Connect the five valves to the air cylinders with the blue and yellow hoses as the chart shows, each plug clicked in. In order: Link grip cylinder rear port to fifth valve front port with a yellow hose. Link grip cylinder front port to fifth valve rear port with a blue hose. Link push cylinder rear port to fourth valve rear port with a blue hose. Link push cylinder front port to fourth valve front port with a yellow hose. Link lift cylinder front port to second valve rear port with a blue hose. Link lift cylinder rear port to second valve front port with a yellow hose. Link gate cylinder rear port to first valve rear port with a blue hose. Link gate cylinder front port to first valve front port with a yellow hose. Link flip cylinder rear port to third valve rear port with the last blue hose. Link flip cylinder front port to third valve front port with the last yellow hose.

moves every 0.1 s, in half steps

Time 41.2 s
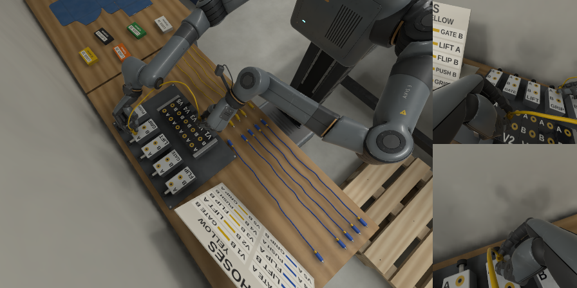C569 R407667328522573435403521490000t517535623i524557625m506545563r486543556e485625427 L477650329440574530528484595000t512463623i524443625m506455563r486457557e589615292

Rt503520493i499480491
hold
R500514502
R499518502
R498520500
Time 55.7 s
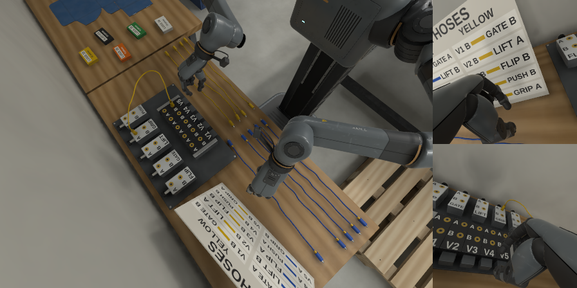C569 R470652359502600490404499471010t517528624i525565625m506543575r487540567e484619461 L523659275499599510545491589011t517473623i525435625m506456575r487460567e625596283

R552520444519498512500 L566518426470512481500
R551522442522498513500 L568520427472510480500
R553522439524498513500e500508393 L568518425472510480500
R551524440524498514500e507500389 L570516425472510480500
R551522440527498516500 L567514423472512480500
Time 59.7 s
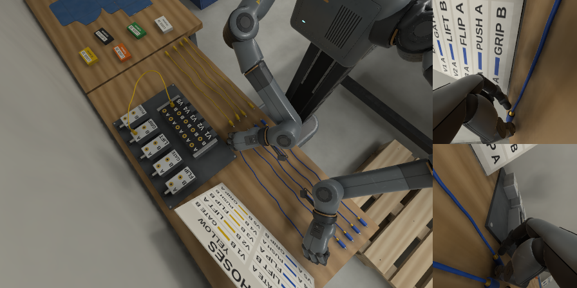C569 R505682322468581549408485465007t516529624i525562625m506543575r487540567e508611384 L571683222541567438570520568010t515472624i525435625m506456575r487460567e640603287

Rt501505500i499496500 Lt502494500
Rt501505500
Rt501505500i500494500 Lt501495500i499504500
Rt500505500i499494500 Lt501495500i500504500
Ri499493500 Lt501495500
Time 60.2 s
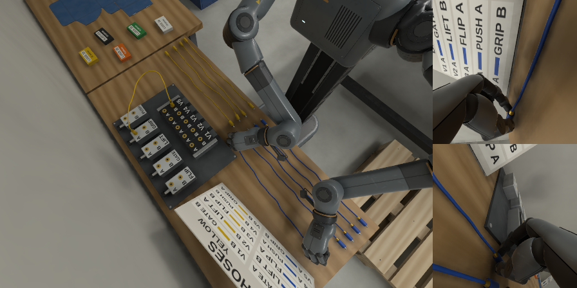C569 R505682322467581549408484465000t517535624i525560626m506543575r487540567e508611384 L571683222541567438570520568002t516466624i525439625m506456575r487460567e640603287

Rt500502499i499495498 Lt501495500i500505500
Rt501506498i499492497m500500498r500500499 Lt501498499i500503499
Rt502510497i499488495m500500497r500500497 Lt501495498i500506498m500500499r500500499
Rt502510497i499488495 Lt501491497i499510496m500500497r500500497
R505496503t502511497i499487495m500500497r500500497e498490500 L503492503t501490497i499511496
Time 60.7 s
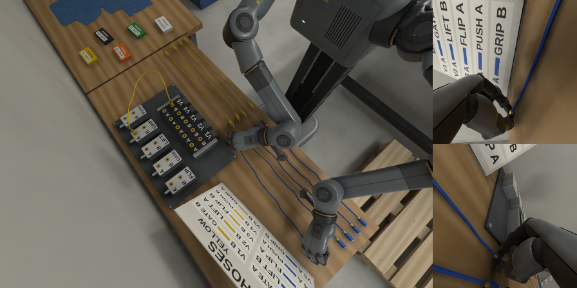C569 R505682322467581549408484465000t516536623i524558626m506544572r487540564e508611384 L571683222541567438570521568000t516464623i525440625m506456574r487460566e640603287

R510478508m500500497r500500497e493468498 L510474508t501490497i499511496m500500497r500500497
R514452513t503509497i499490496m500500497r500500497e489442497 L514452513t502492498i499509497m500500497r500500497
R516434521t503508498i499491497m500500497r500500497e485424500 L516436521t502495499i499505499m500500497r500500497
R505436538498494500500t503507498i499492498m500500497r500500497e472420511 L502434539499504502500t503496499i500504499m500500497r500500497
R486450557499486502500t503509497i499491497m500500497e451432541 L475450564499510502500m500500497r500499498
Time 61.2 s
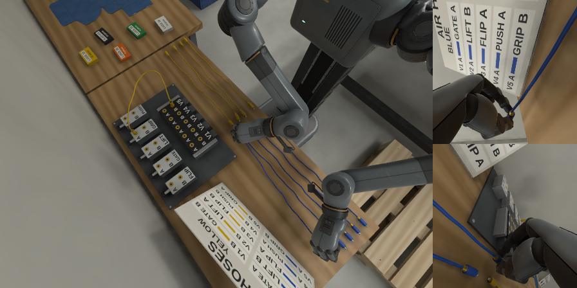C569 R508670327466581548409484463000t516536624i524557625m506544568r487540560e504596384 L574671227540567437571521567000t516464624i525441625m506456569r487460561e647594289

R464466571499482502500t503510497i499490496m500500497r500501498e439450559 L452466580499514502500t502494498i499506498r500499498
R455480573497482503500t503511497i499489496m500500497r500501498e437456570 L441478585499516502500t501493498i499507497m500500498r500499498
R453488574497480503500i499489496m500501498e446460571 L439486586499516502500t501492498i499508497m500499498r500499498
R454490571497480503500m500501498r500501499e453462574 L441492583499516504500i499507498m500499498r500499498e475514490
R454494571497480503500e456464579 L441494583499516504500t502496499i500504499r500499499
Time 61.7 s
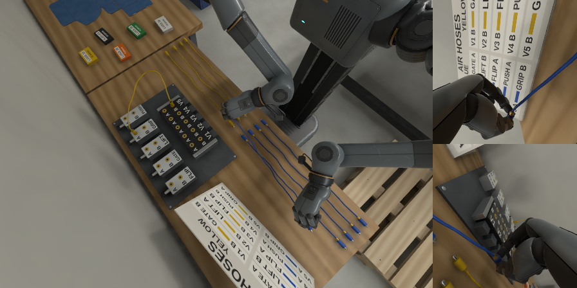C569 R497665346456582538417480448000t516536624i524557625m506544564r487541557e489583402 L559665249528568432579524556000t516464624i525441625m506455566r487458558e644595288

R452496572497480503500r500502499e463466582 L439494584499516504500m500500501r500500501
R450500572499480502500e470468584 L437498584499516504500
R450500572499480502500e474470591 L436500582499516504500r500501502
R450500572497480503500e479474598 L436500582499516504500
R450500572497480503500e481490614 L438498582499516504500
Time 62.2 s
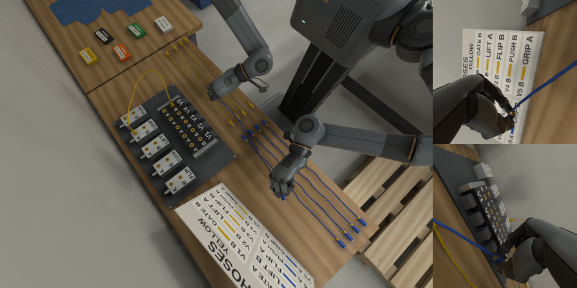C569 R483664365448582526429477433000t516536624i524557625m506545563r486543556e481575426 L541664271515568428586528543000t516464624i525441625m506455566r487458559e633603285

R450500570497480503500e484510634 L438498582499516504500
R448502573497480503500e498522645 L436498582499518504500
R446502571497478503500t504512497e516522653 L434500583499518502500
R445502570497478503500e535520654 L436502580499516504500
R443504568495480503500e550518642 L438504580499516504500
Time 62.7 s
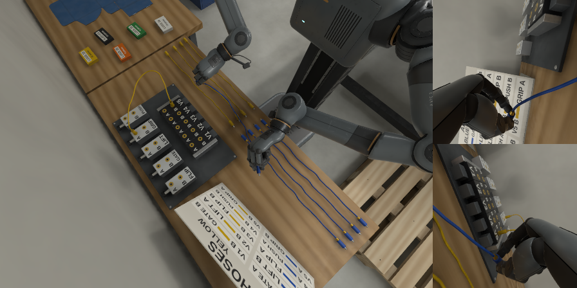C569 R469664383443581513444473422000t516536624i524557625m506545563r486543556e483579465 L523664292501567426590531529000t516464624i525441625m506455566r487459560e616613285

R441506567495480503500e561510627 L438506580499516504500
R437510561497480505500e561506602 L436510580499516504500
R428516551497480503500e551504572 L435518576499516504500
R426526525496484501500e522512531 L445530559501514504500
R427536488498490500500e481520482 L464544530500508502500
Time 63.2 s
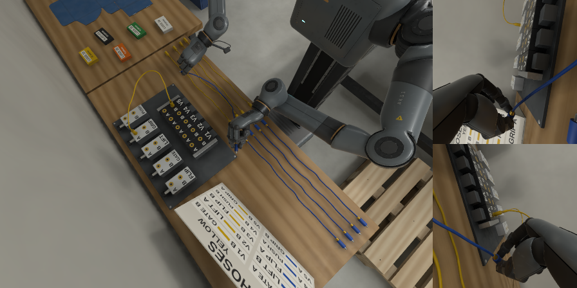C569 R452668397439580500459469414000t516536624i524557625m506545563r486543556e495582487 L506668312488566426592535516000t516464624i525441625m506455566r487459560e598622291

R441544463e459528453 L483552506t501494498i499506498m500500501
R458544463e461526450 L493550498t501495498i500505498
R473540476 L498540499t501495499
R486530487 L500528500
R495520495t502506498i499494498 L500518502t501498500i500502500
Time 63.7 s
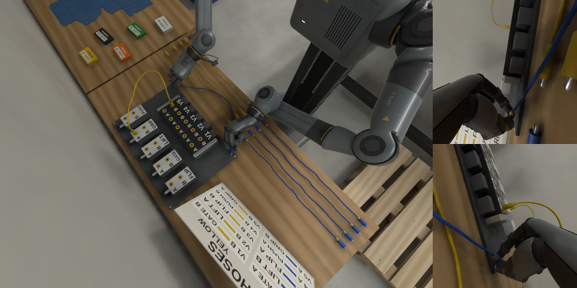C569 R441679389439580499460469414000t516536624i524557625m506545563r486543556e487588477 L504680313487566426592535515000t516464624i525442625m506455567r487459560e595627294

Rt501500500i500499500 Lt500499500i500500501
Rt500499500i500501500 Lt500501499i500499500
Rt500498500i500502500 Lt500502500i500499500
Rt500498500i500502500 Lt500503499i500498499
Rt500497500i500503500 Lt500503500i500497500
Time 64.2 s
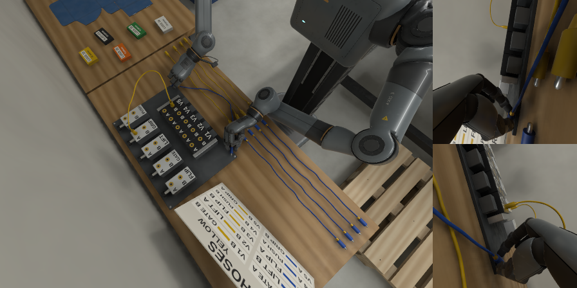C569 R441680389439580499460469414002t515534624i525559626m506545563r486543556e487589477 L504681313487566426592535515002t516466623i525440625m506455567r487459560e595628295

Rt501493500i501507499m500499504r500498504 Lt500505500i500496500m500501503r500501503
Rt501495499i500505499m500499507r500497506 Lt501504500m500501505r500501505
Rt501497500m500498508r500498507 Lm500500505r500501505
Rm500500506r500499506 Lm500500504r500500504
Ri500499500m500501505r500500504 Lm500500503
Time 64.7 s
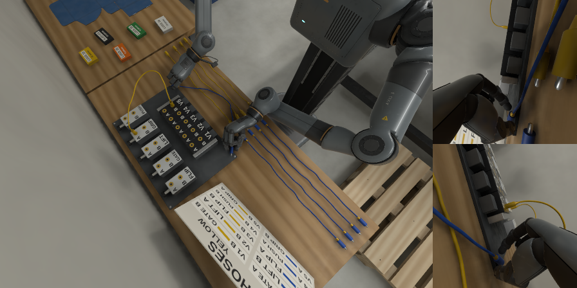C569 R441680389439580499460469414009t516528624i525565625m506543571r487540563e487589477 L504681313487566426592535515008t517471623i525436625m506456573r487460565e595628295

Rr500500503
Lr500500501
Rm500500501
hold
R502500500501500506500
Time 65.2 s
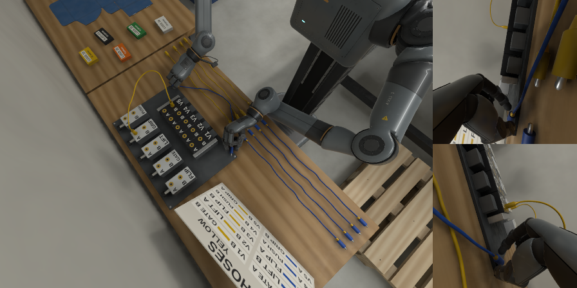C569 R441680389439579499461468414009t516528624i525564625m506544575r487540566e487589477 L504681313487566426592535515008t517471623i525436625m506456575r487460567e595628295

R504504499503502514500 L500502500
R508506500505502519500 L500504500500502500500
R508506498503502522500
R506504499503502520500 L502504500500502500500
R504504499504502516500
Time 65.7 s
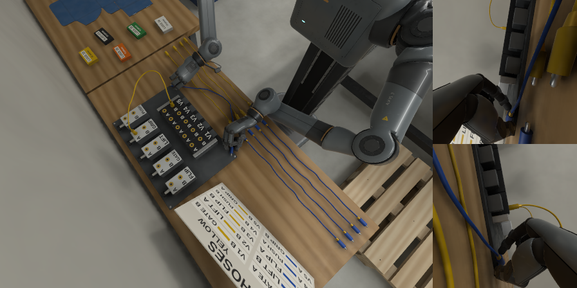C569 R442681389427568503465465413009t516528624i525564625m506544575r487540566e485593473 L504681313486566426593535514008t517471623i525436625m506456575r487460567e596628294

R504502499502502510500
hold
hold
hold
Rt500507499i499496500 Lt500496501i499506500
R500500500
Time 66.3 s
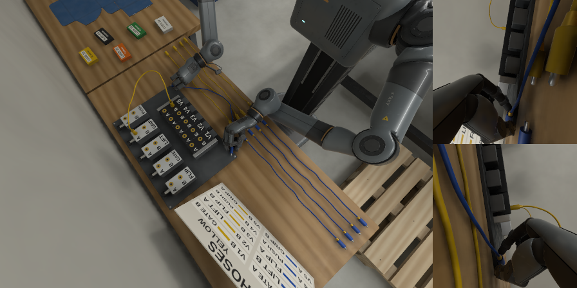C569 R442681389425566504465465413005t516531624i525562625m506544575r487540566e484594472 L504681313486566426593535514006t517470624i525438625m506456575r487460567e596628294

Rt500506500i499495500 Lt500496500i499506499
Rt500504500i499495500 Lt500494500i499507500
Rt501500500i500499500 Lt500498500i500502500
Rt501507497i499492497m500500499r500500499 Lt501491498i499508497m500500499r500500499
Rt502515494i499485493m500500497r500500497 Lt503484494i499516492m500500497r500500497
